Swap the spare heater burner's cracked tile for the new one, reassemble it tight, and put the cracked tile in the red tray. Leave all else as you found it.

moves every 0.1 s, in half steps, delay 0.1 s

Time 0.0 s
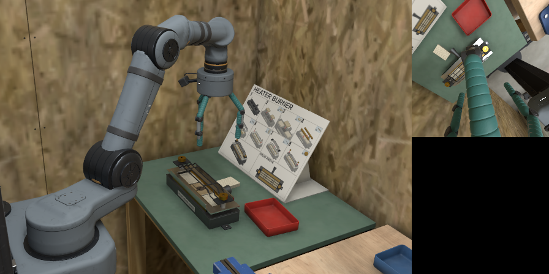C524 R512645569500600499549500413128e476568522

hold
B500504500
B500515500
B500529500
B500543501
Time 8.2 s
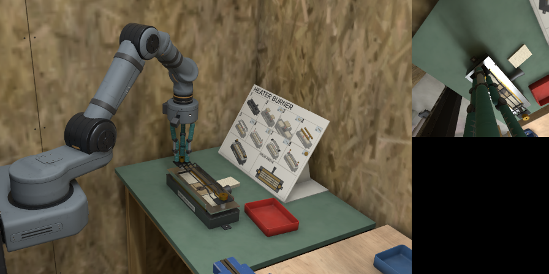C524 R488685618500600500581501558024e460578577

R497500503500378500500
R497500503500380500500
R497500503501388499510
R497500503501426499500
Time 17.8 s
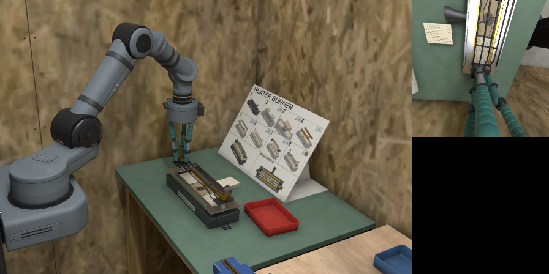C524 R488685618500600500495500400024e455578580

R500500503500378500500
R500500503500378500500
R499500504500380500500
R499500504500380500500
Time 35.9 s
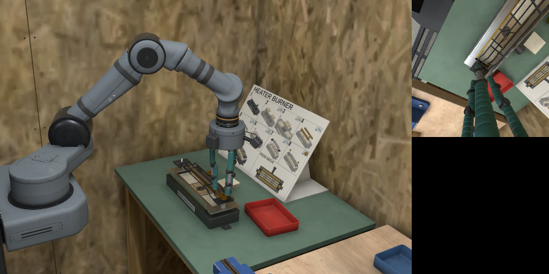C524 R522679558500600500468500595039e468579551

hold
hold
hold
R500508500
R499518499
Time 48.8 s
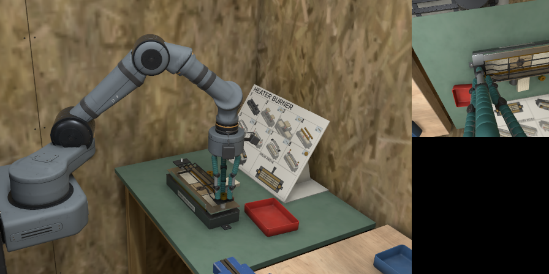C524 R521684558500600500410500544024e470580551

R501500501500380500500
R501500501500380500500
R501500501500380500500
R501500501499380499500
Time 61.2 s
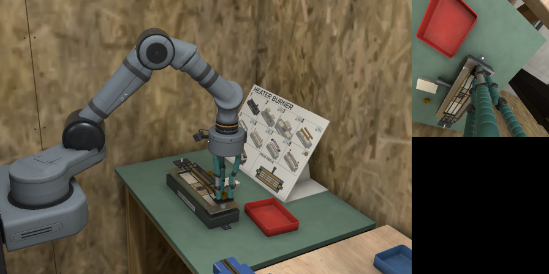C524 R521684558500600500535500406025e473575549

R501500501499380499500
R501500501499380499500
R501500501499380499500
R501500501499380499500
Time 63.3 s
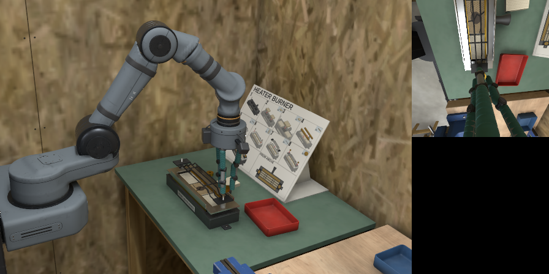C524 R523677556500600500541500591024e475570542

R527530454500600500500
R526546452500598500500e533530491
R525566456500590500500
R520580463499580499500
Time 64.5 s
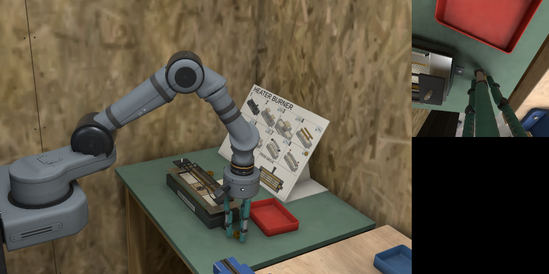C524 R532706540500600500600500498038e493587538

hold
hold
hold
R500476500
R499448501500502500540
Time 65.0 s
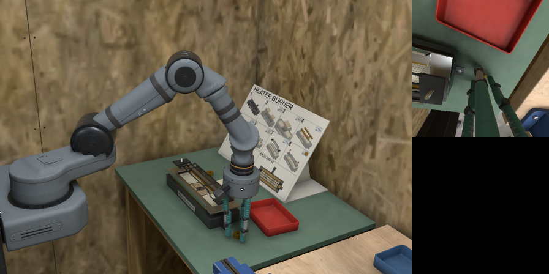C524 R532705540500600500600500498039e493587538

R493420507500504500540
R487406518500506500540
R475410538500510500540
R465420559501518501535
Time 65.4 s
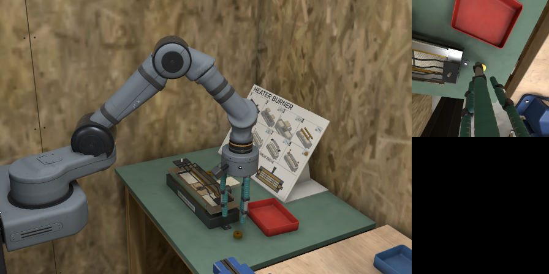C524 R530688543501600500600499494057e485578538

R455438574500522503500
R448452584499526501500
R442468590499528501500
R441482594501528501500
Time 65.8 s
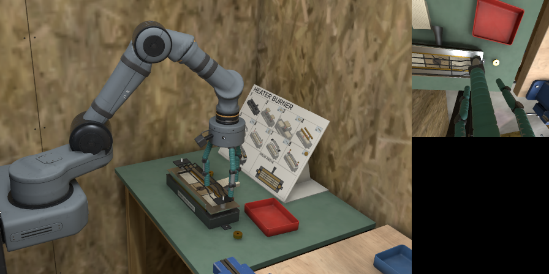C524 R520675559501600499597499477088e472571545

R442494593501528501500
R445504593500528500500
R448514584500526500500
R457522570501522501500
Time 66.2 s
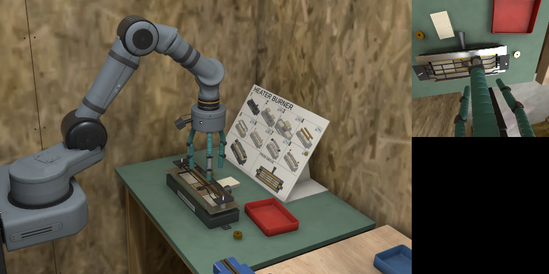C524 R507674578501600499590499457088e462569556

R473528546501514501500e488516534
R488528522
R496518507500502500500
hold
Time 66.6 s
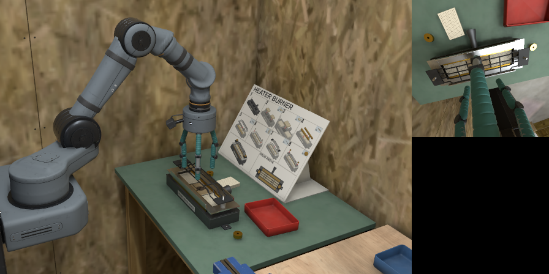C524 R502680587500600499586500449088e459572563

hold
hold
R500500500
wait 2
R500508500501500501500
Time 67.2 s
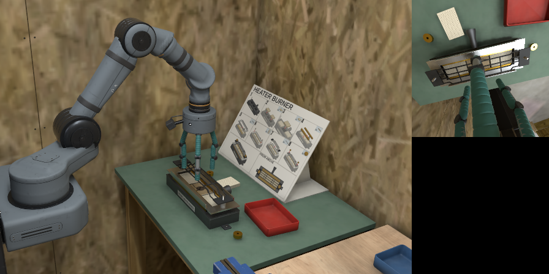C524 R502680587500600499586499449088e459572564

R503516500
R503522500
R501524501500500500460
R500518500500500500460
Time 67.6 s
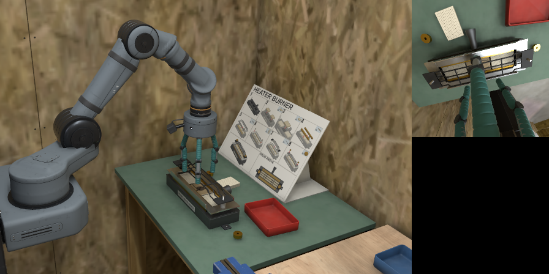C524 R502684587499600499586500449088e461574564

R500508500501500499460
R500502500501500499460
R500500500500500500460
R500500500500500500490
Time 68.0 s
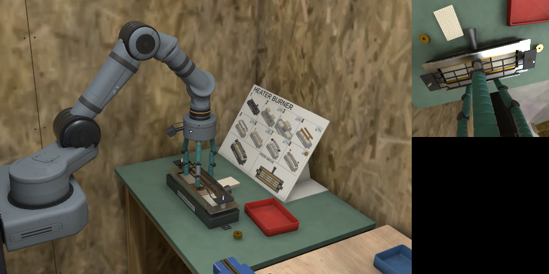C524 R502685587500600500586500449074e461574565

R500500500500500500490
R500500500500500500490
hold
hold
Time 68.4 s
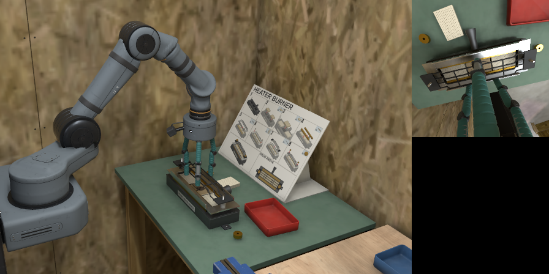C524 R502685587500600500586500449072e461574565

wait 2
R499486499
R499470499
R500460494
R499460484
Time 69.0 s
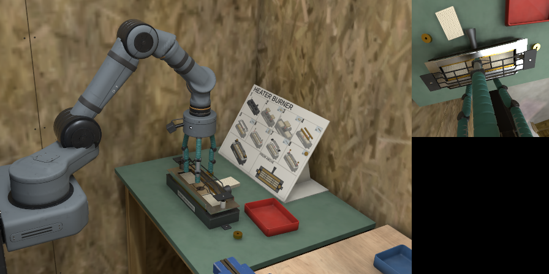C524 R502681587500600500586500449072e460573564

R499470459
R498482429
R501494407
R500504397
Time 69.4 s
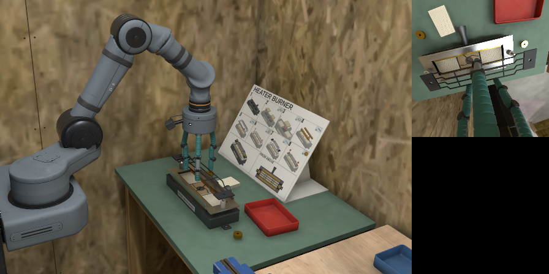C524 R502676576500600500586500449072e457569558

R498516398
R498524398
R500534402499500499500
R498544407
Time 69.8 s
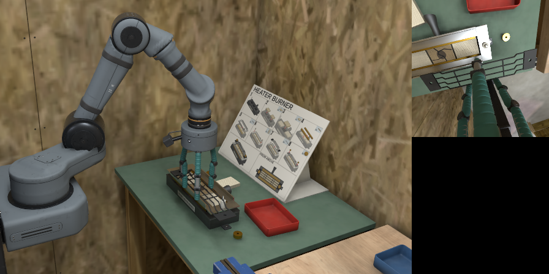C524 R502680554500600501586501449072e458566547

R498560424
R499570442
R500576466
R500572489
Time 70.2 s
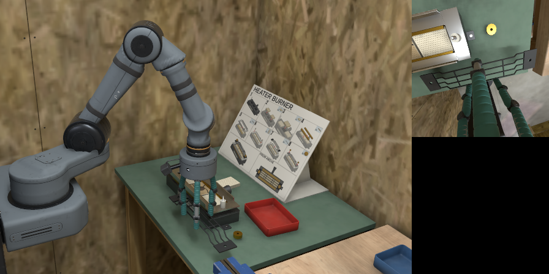C524 R502694538500600501586500449072e468569539

R500558500
R499540501499500499515e521528505
R500518500e504516504
R500504500
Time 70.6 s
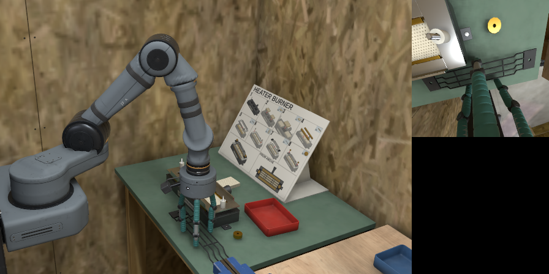C524 R502705538500600500586500449077e477577538

hold
hold
hold
R499478501
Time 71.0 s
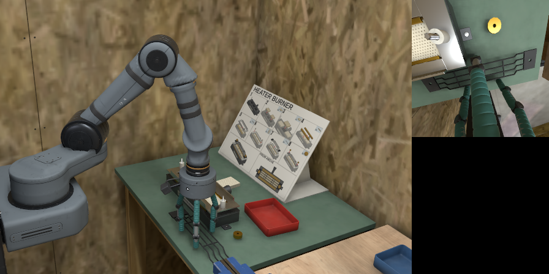C524 R502706538500600500586500449088e477577538

R499452501500500500460
R503426506500500500460
R511412511501498501460
R527412527501492501460
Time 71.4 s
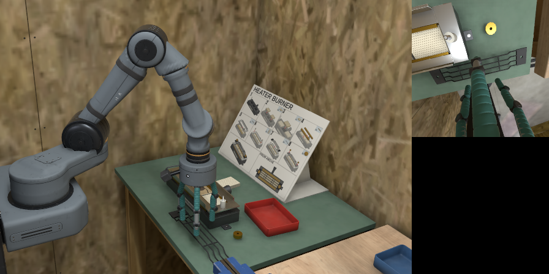C524 R503694539501600500586499449078e470572539

R540422542501488501460
R554446559499484501463
R563466567499482501500
R561494566501484501500
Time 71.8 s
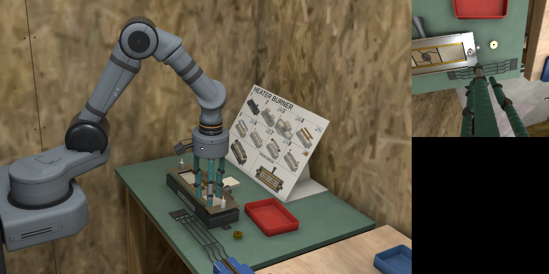C524 R512679548500600500591500458043e465567542

R552516556503486500500
R532528536501490499500
R517530517
R506520506501498499500
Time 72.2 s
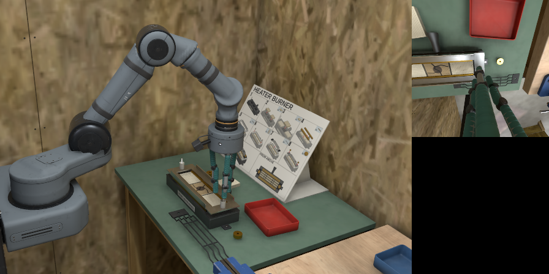C524 R521682558499600499594500466028e473573547

hold
R500500500
hold
hold
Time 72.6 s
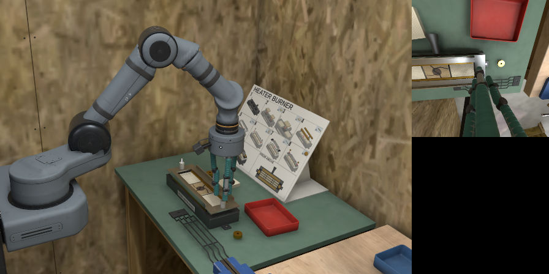C524 R521684559500600500594500466028e475574548

hold
R500512500
R499522499
R500530497
R501528499500500500472
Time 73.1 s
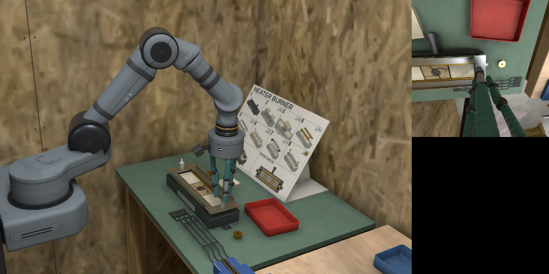C524 R521686558500600500594500467028e476575548

R500522500
R500512500
hold
hold
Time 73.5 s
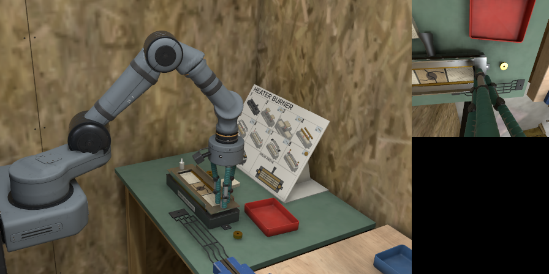C524 R521691558500600500594500466015e478577548

hold
hold
hold
hold
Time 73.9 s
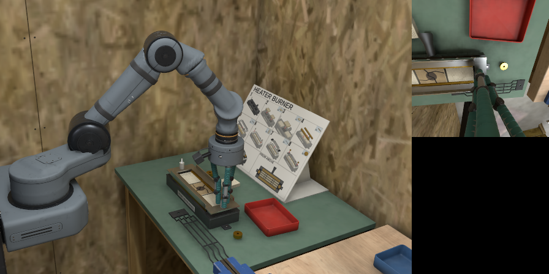C524 R521691558500600500594500467014e478577548

hold
R499484501
R499468501
R500460500
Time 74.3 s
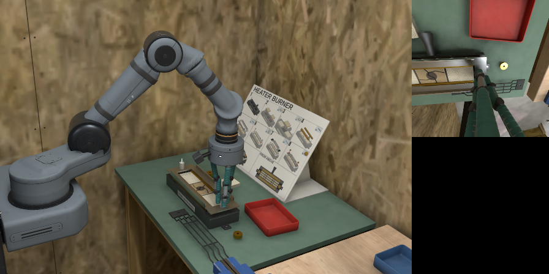C524 R521690558500600500594500467014e478577548

R500458500
R501458501
R504460510
R515472533
